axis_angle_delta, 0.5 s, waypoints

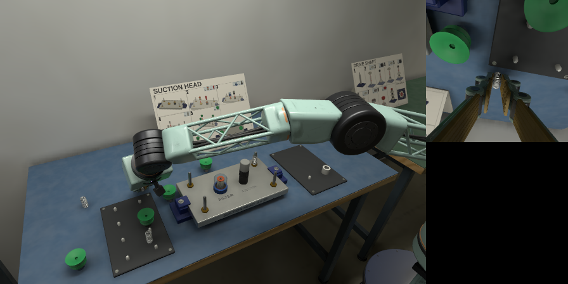R 1044 -632 41, 2 -59 -81, 100 3 0, 17. Base. Camera 1161 93 707, -39 -72 -57, -88 47 1

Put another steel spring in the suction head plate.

position: -2.5 1.8 4.4; rotation: 0.32 0.29 0.90 33.5; gripper: 0.9
base: 0.0 0.0 0.0
